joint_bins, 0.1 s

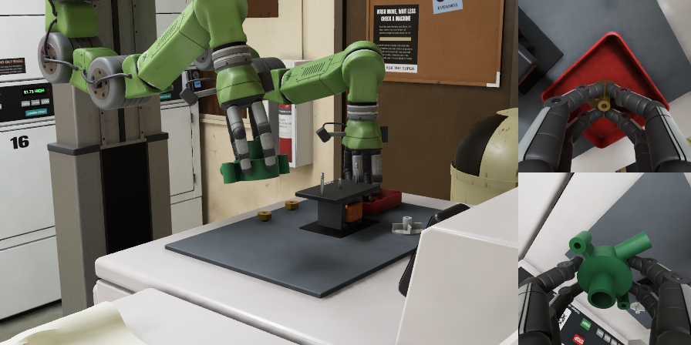R joints 2 -11 76 58 49 -134 -91, 565 -216 157, 29 -1 -96, -72 65 -23, 53, tips 18 -33 146, 18 35 146, -18 34 146, -18 -34 146. L joints -8 -8 64 49 135 130 100, 525 133 30, 2 -2 -100, -75 66 -3, 1, tips 18 8 146, 18 -9 146, -18 -9 146, -18 8 146. Torso joints 793. Base. Camera 1282 -985 378, -66 72 -22, 74 68 -2

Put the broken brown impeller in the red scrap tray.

128 128 128 128 128 128 128 77 128 128 128 128 128 128 128 128 128 128 128 128 128 128 128 128 128 128 128 7 128 128 128 128 127 128 128 128 128 128 128 128 128 128 128 128
